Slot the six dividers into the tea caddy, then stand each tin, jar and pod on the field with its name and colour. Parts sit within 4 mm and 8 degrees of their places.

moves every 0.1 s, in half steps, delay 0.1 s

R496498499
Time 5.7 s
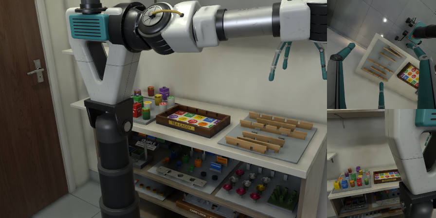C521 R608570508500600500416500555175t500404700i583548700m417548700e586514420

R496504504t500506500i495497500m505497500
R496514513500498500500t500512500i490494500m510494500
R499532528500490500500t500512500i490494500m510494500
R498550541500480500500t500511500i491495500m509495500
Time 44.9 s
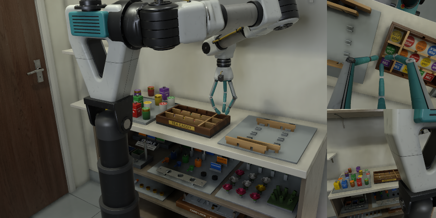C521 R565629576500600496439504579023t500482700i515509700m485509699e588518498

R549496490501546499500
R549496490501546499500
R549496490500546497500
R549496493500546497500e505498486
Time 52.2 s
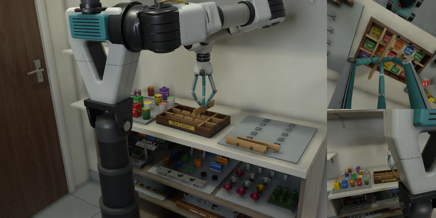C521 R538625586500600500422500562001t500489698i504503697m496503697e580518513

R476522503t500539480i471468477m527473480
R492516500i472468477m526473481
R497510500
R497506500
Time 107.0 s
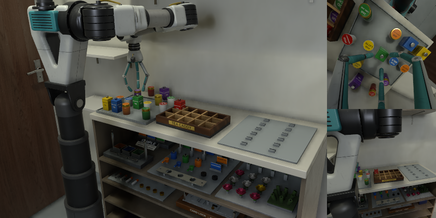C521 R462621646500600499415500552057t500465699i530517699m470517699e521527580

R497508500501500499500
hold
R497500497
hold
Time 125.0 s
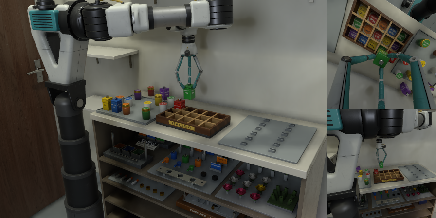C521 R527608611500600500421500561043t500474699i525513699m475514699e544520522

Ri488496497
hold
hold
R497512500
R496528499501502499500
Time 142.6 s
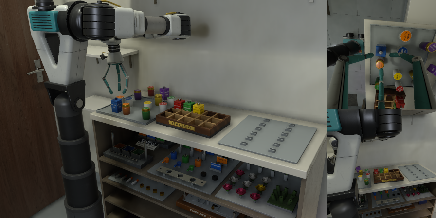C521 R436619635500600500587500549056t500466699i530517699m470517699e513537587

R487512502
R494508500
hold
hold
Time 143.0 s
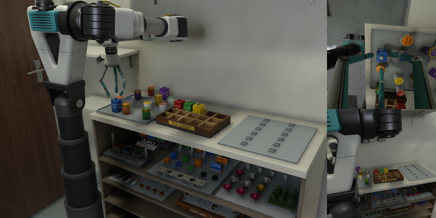C521 R434622636499600500587501549056t500466699i530517699m470517699e512539587

hold
hold
hold
R496486499
R496472499
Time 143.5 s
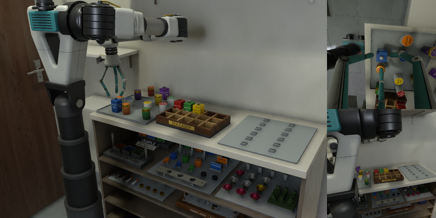C521 R434621635499600500587501549056t500466699i530517699m470517699e512539587

R497464500501492499500
R497466500500482500500
R497476500499470499500
R497484500499462499500
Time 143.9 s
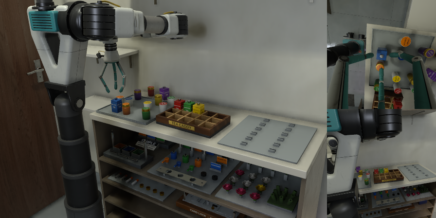C521 R434616636499600500582500557056t500466699i530517699m470517699e512535588

R496492499500456500500
R499496499500456500500
R499498499500456500500
R499500499500456500500
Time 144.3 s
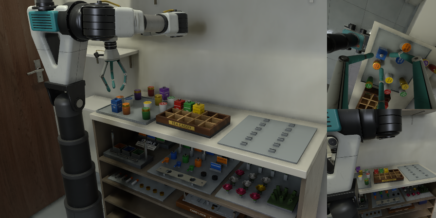C521 R434615635499600500564500577056t500466699i530517699m470517699e512534588

R497502500500454500500
R497502500500456500500e503486500
R497500500500456500500
R497500500501456499500
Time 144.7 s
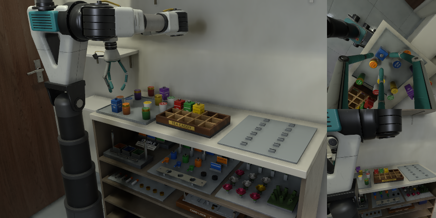C521 R434616636499600500541500591056t500466699i530517699m470517699e512532588

R496502499500456500500
R496502499500456500500
R497502500500456500500
R499502499500456500500
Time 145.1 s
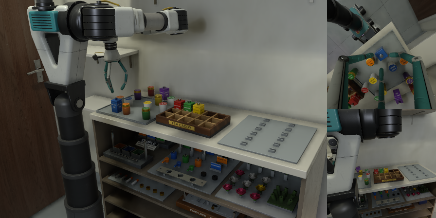C521 R434616636499600500514500599056t500466699i530517699m470517699e512531588

R499500499500456500500
R499500499500456497500
R497500500500456497500
R497502500500456500500
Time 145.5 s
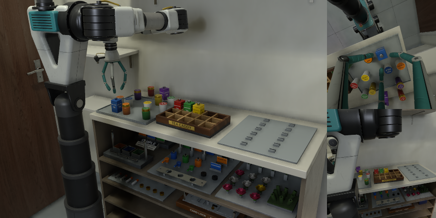C521 R434617635500600500487500599056t500466699i530517699m470517699e512530589

R497502500500456500500
R499502499500456500500
R497500500500456500500
R496500499500456500500
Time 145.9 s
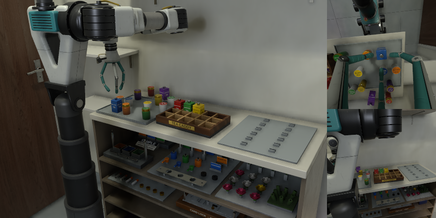C521 R434617636500600500460500592056t500466699i530517699m470517699e512530589

R496502499500456500500e497488503
R497502497501456499500
R497502500501456499500
R497502500499456499500
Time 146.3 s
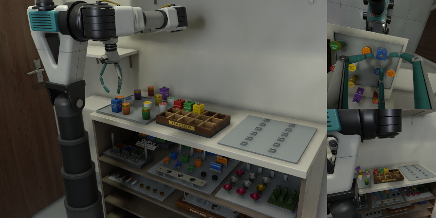C521 R434618636500600500437500577056t500466699i530517699m470517699e511528589

R497504500499456499500
R497508500500460500500
R496514499500472500500
R497520497
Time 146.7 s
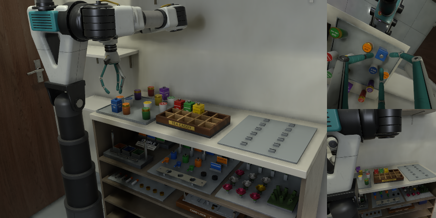C521 R434619636500600500420500560056t500466699i530517699m470517699e511528589

R497520500
R497514500
hold
hold
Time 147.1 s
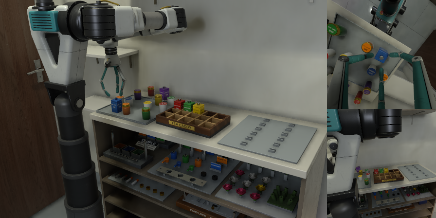C521 R434622636500600500419501558056t500466699i530517699m470517699e511530590

hold
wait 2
R497510497500498500500
R497520497
R497532497500498500500
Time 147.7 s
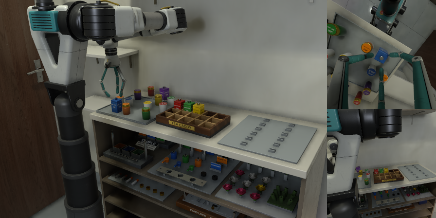C521 R434624635500600499418501558056t500466699i530517699m470517699e511531589

R497536500
R497532500
R497524500t500502500i498499500m502499500
R497514500t500508500i493496500m507496500
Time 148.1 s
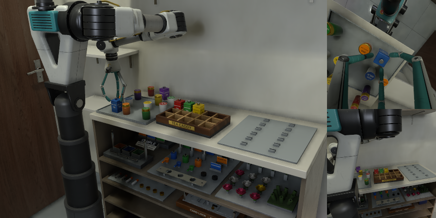C521 R434630635500600499418501558056t500466699i530517699m470517699e510535589

R497508500t500501500i499499500m501500500
Rt500505499i493496499m507496499
Rt500506498i490494497m510495497
Rm510494498
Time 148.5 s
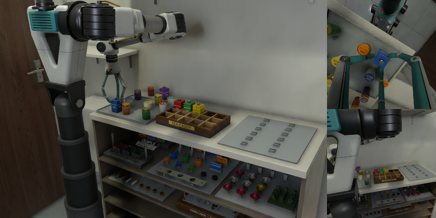C521 R434631636500600500418500557044t500473698i526514699m474514699e510536589

Rt500506499i489495498m511495498
hold
R499496499
R499486499
R496470499i489496497
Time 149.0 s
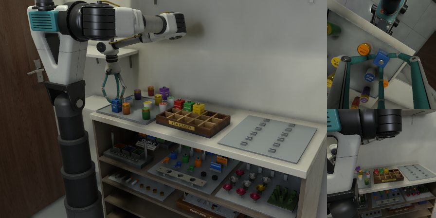C521 R434631635500600500418500557043t500474698i525513699m475513699e510535589

R496446499
R499426499e510452498
R505422497
R515428492
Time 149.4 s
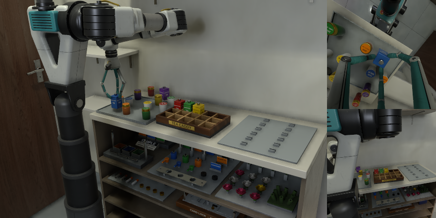C521 R435621635500600500418500558043t500474698i525513699m475513699e511528589

R542444483
R572458473
R598472462500500500500
R611480457
